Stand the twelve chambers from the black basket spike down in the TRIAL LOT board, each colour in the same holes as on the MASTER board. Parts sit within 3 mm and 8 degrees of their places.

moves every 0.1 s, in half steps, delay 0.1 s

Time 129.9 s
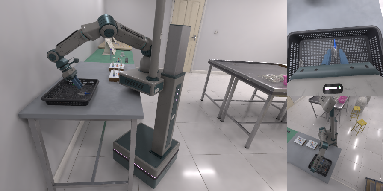C525 R405604484553585506511500401026e449507481

R500546500
R500540500
R500530500
R500516500
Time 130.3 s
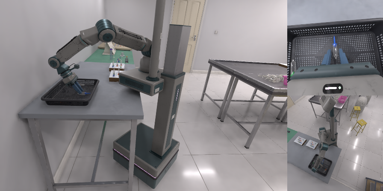C525 R405612484553585506511500401026e447513481

hold
hold
R502500500500500500484
hold
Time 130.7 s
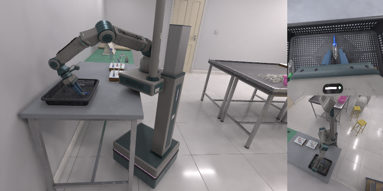C525 R405613484553585506511500401024e447513481

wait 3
R500500500500500500497
R500500500500500500497
R500500502500500500505
hold
hold
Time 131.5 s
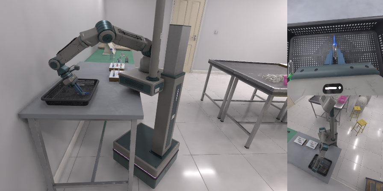C525 R405613484553585506511500401013e447513481

hold
R500482500
R500462500
R500434500
R502418500
